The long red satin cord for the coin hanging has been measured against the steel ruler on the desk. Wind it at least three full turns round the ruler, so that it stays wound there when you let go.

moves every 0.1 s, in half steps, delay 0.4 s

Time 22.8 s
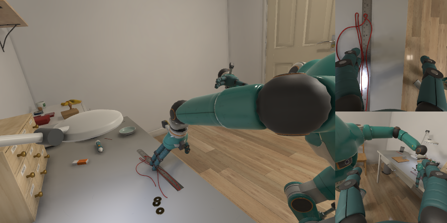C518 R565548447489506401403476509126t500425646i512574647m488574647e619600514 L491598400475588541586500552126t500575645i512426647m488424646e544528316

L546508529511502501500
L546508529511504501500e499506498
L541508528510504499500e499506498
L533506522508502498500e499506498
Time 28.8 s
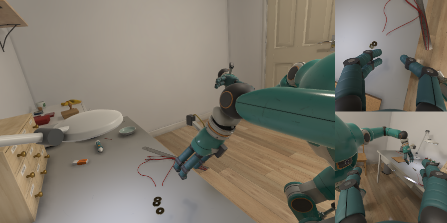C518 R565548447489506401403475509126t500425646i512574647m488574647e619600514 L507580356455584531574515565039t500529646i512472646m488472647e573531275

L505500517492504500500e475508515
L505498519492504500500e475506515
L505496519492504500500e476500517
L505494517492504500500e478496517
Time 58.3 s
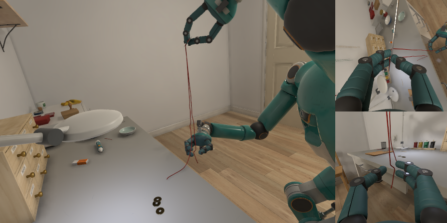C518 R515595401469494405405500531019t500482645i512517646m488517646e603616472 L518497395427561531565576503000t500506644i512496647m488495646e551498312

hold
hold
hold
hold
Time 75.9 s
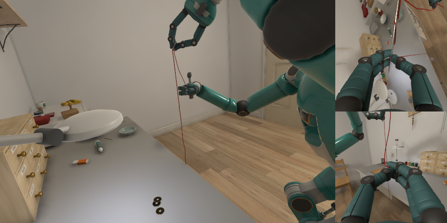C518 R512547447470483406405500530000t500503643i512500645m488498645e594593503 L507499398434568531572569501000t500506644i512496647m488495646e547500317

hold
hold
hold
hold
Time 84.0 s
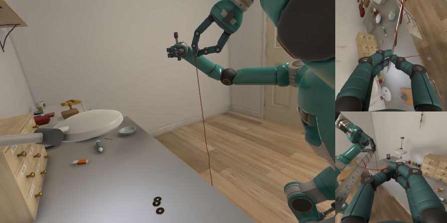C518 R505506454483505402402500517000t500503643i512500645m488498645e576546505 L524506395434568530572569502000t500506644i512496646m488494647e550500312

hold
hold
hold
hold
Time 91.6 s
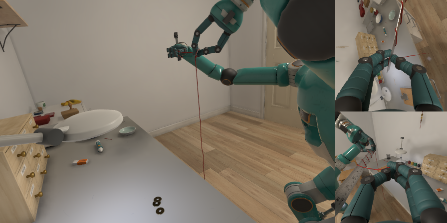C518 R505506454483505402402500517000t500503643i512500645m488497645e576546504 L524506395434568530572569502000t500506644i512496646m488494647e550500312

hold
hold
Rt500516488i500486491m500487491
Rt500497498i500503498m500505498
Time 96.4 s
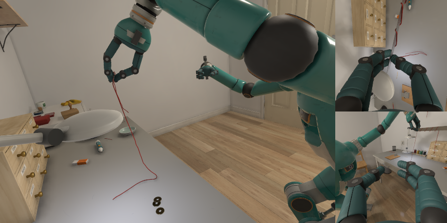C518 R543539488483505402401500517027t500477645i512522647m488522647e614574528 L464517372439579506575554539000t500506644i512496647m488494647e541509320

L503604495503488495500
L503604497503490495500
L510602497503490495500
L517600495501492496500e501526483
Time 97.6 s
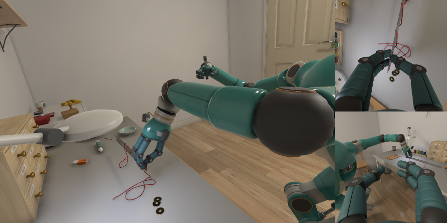C518 R543538488483505402401500517027t500477645i512522647m488522647e614575529 L474582370449586495568544559000t500506644i512496647m488494647e540531307

L509520504
L505514503
hold
hold
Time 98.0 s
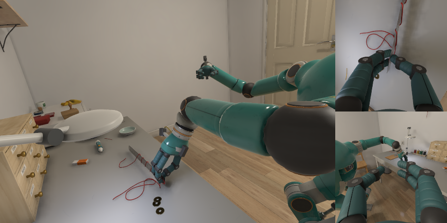C518 R543538488483505402401500517027t500477645i512522647m488522647e614575529 L485595370449586495568544559000t500506644i512496647m488494647e542536303

hold
L500502500
Lt500473482i500524486
L500502500t500482489i500515491m500516491
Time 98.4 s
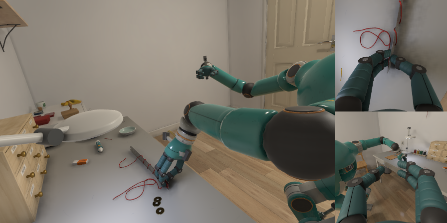C518 R543538488483505402401500517027t500477645i512522647m488522647e614575529 L486598370449586495568543559000t500506644i512496647m488494647e541536303

L500504500t500501498i500497498m500499497
Lt500515502i500485500m500486500
L500500500t500517502i500483500m500484500
Lt500519503i500484501m500484501
L500502500t500518503i500493500m500493500
L500504500t500517503m500499500
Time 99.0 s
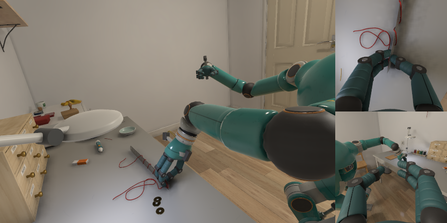C518 R544538488483505402401500517027t500477645i512522647m488522647e614575528 L486598370449586495568543559000t500507643i512493646m488492646e541537303

L502504501t500516503i500501500
L505504503t500516503
L507502504t500515504
L512498507
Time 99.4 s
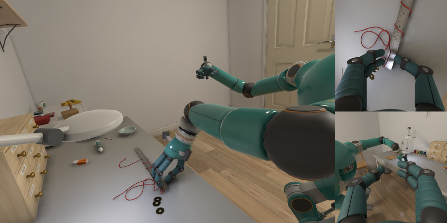C518 R544538488483505402401500517027t500477645i512522647m488522647e614575528 L486597370449586495568544559023t500517643i512478646m488477647e542536303

L517490510
L524474510t500509503
L529458513t500505502
R500500500 L536438519t500493499
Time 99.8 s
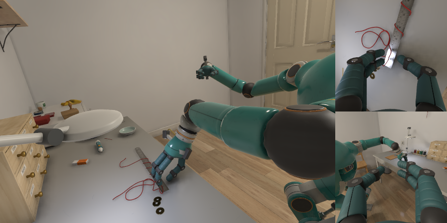C518 R544538488483505402401500517027t500477645i512522647m488522647e614575528 L486596370449586495568544559027t500523644i512478646m488479647e542536303

L544426525t500489498e499464513
Re503494503 L549420528e499460517
L554418528e497462519
L554420528
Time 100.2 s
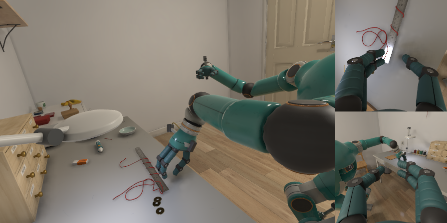C518 R543538488483505402401500517027t500477645i512522647m488522647e614575529 L492589373449586495568543559038t500534648i512479646m488479647e542532304

L549426526t500499500
L537442521
L524464512
L512484505
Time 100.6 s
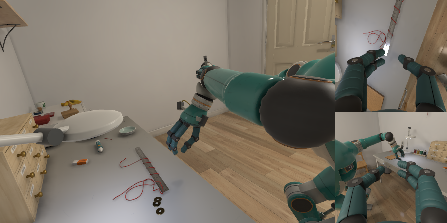C518 R543538488483505402401500517027t500477645i512522647m488522647e615574529 L503571379449586495568544558028t500523646i512479646m488479647e541524308

hold
hold
hold
hold
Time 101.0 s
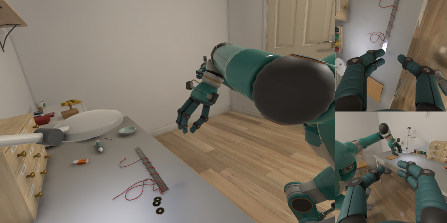C518 R543539488483505402401500517027t500477645i512522647m488522647e615574529 L510561382449586495568544558027t500523646i512479646m488479647e541520311

hold
hold
hold
hold
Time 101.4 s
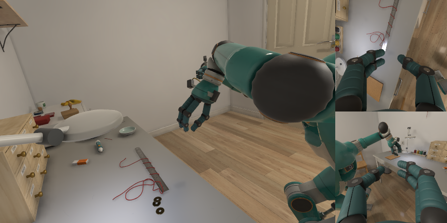C518 R543539488483505402401500517027t500477645i512522647m488522647e615574529 L511560382449586495568544558027t500523646i512479646m488479647e541520311

hold
hold
hold
hold
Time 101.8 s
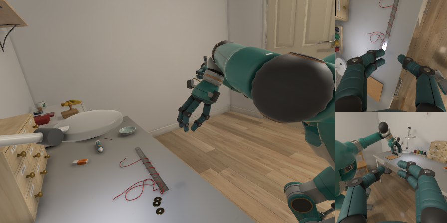C518 R543539488483505402401500517027t500477645i512522647m488522647e615574529 L511560382449586495568544558027t500523646i512479646m488479647e541520311

done
